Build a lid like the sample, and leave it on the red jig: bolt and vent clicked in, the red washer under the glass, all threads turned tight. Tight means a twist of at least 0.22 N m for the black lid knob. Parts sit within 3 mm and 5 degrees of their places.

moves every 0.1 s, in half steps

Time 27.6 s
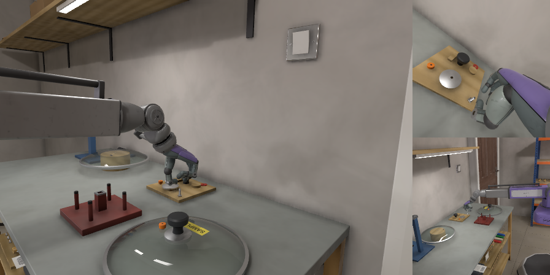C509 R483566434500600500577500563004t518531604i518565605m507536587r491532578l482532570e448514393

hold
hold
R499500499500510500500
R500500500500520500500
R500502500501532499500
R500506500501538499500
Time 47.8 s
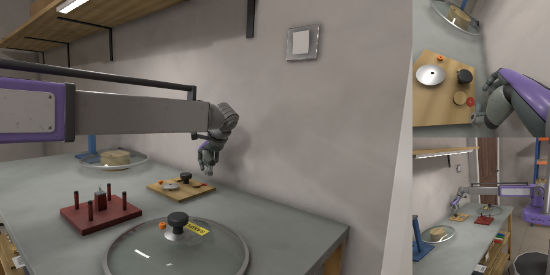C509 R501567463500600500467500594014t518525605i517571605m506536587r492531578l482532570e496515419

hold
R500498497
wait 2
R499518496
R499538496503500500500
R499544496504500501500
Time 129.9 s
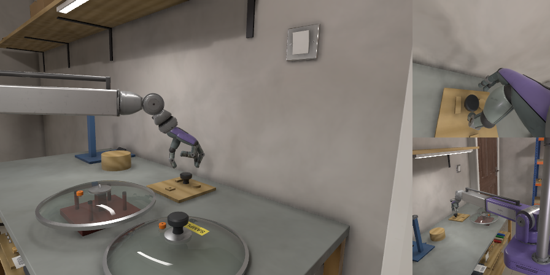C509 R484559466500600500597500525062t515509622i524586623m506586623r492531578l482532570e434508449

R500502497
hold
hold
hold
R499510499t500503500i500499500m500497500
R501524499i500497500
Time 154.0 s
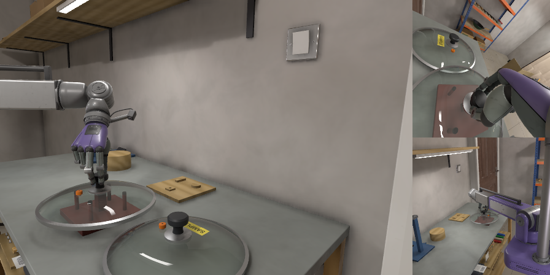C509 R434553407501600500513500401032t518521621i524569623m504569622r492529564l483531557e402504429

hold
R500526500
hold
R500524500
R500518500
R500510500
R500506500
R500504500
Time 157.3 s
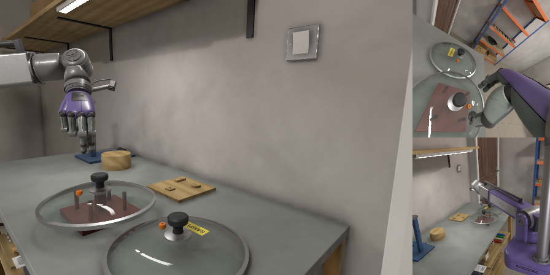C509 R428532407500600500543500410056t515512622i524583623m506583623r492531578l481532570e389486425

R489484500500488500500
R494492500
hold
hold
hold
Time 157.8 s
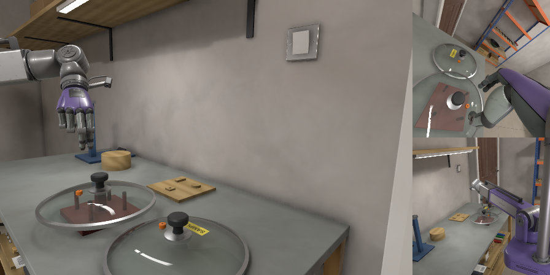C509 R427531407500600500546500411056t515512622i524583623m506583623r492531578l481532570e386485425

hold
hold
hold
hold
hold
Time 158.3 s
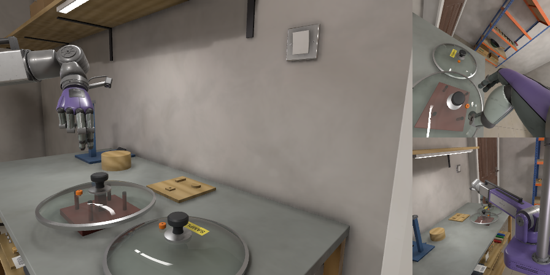C509 R427531407500600500546500411056t515512622i524583623m506583623r492531578l481532570e386485425

done
